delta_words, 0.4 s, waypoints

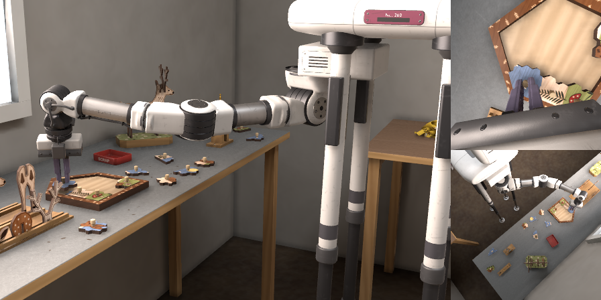R -436 478 1520, -3 98 18, 99 0 15, 10. Base. Camera 1385, 0 25 97, 100 -1 0

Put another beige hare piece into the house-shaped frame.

R down 11 close 10 B500500500
